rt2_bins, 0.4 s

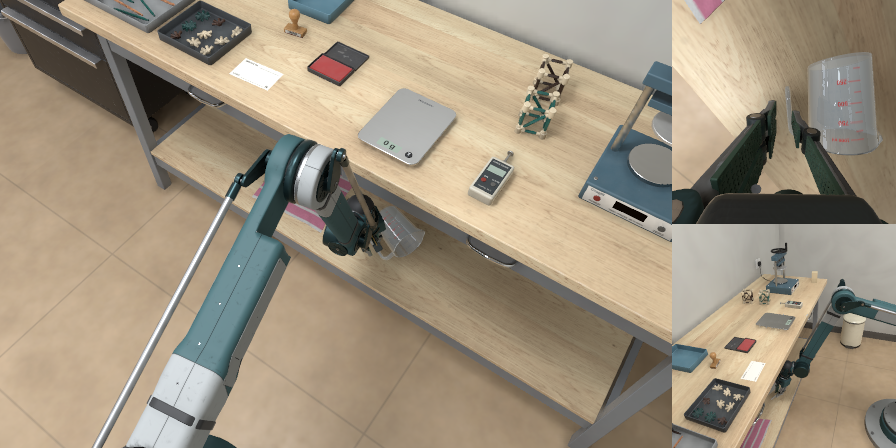R 187 -953 319, -1 -27 -96, -52 -82 24, 26. Camera -331 -18 1965, 33 -47 -82, -82 -58 0

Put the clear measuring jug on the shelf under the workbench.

0 123 130 123 133 134 136 215
